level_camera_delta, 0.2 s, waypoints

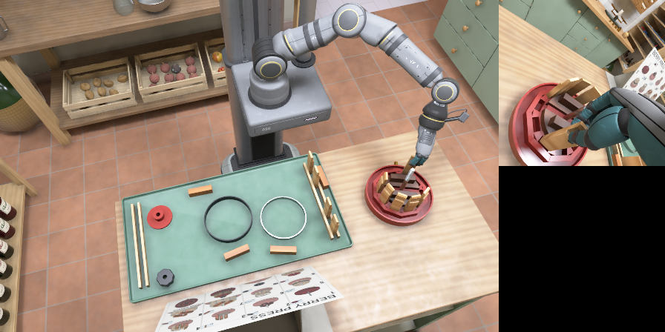R 435 992 607, -2 100 5, -40 4 -91, 4, tips 11 31 105, 17 48 105, 2 47 105. Base. Camera 1128, -5 85 52, 100 5 0

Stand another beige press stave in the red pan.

R500504500500501500496t501508498i500497499m501497499 B500500500
